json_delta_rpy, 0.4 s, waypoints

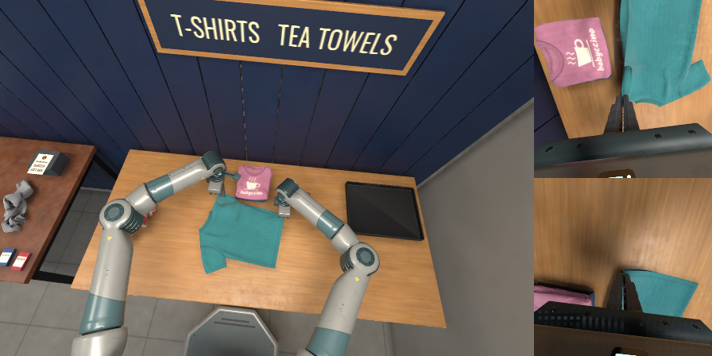R 686 -188 880, -1 0 -100, -100 -1 1, 4. L 724 92 952, -1 0 -100, -100 -1 1, 4. Base. Camera 286 -121 1970, 47 2 -88, 11 -99 4

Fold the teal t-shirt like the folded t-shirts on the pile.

{"right": {"position": {"x": 14.0, "y": -23.5, "z": -4.9}, "rotation": {"roll": -0.1, "pitch": 0.0, "yaw": 0.0}, "grip": 0.00}, "left": {"position": {"x": 12.7, "y": -23.4, "z": -6.3}, "rotation": {"roll": -0.1, "pitch": -0.1, "yaw": 0.0}, "grip": 0.05}}
